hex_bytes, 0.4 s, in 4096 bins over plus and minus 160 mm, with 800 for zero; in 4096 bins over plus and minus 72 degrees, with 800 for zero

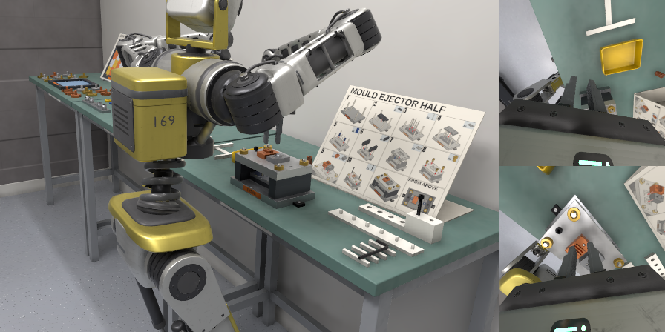R 75 348 1281, 0 100 0, 100 0 9, 21. L -77 311 1432, 1 100 0, 99 -1 15, 21. Base. Camera 488, 1 32 95, 100 -4 0

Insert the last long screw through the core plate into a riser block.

414C1982E800800800C89800800800800800800CE7800800800
